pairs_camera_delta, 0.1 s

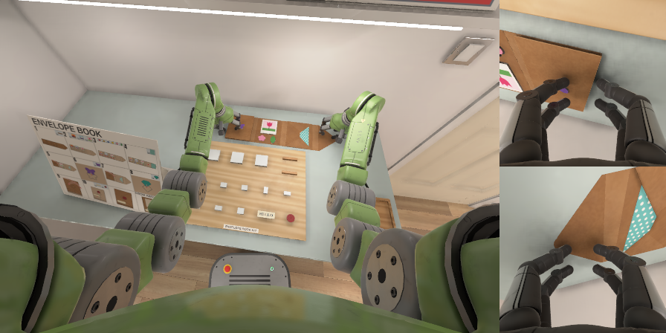R 351 -154 854, -6 12 99, -94 -33 -1, 32, tips 19 -24 146, 18 24 147, -18 24 147, -18 -24 146. L -90 -187 873, 18 15 97, -98 6 18, 40, tips 18 28 146, 18 -28 147, -18 -28 146, -18 28 146. Base. Head 0 60. Camera 691, 0 -50 -87

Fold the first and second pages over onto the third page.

R: position x=+0 y=+2 z=+3 rotation rx=+0.0 ry=-0.2 rz=+0.1 grip=+2 thumb thumb_x=+0 thumb_y=-3 thumb_z=+1 index index_x=+0 index_y=+0 index_z=-1 middle middle_x=+0 middle_y=+0 middle_z=-1 ring ring_x=+0 ring_y=+0 ring_z=+0 | L: position x=+3 y=+2 z=+1 rotation rx=+0.0 ry=+0.1 rz=+0.0 thumb thumb_x=+0 thumb_y=+1 thumb_z=+0 index index_x=+0 index_y=+0 index_z=+0 middle middle_x=+0 middle_y=+1 middle_z=+0 ring ring_x=+0 ring_y=-1 ring_z=+0 | base forward=+0 left=+0 turn_left=+0.0 | head pan=+0.0 tilt=-0.1
